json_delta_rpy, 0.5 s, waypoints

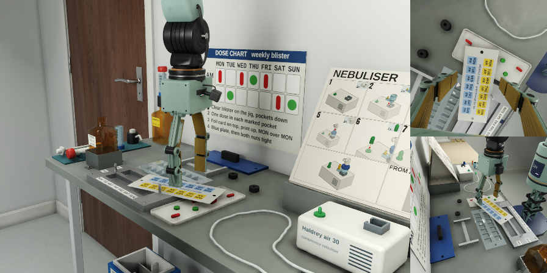R 662 236 71, 1 1 -100, -94 -34 -2, 114. Camera 49 -508 408, 65 72 -24, 74 -67 0

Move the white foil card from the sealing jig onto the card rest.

{"arm": {"position": {"x": 0.7, "y": -0.7, "z": -19.0}, "rotation": {"roll": 0.2, "pitch": -0.4, "yaw": 1.0}, "grip": 0.61}}
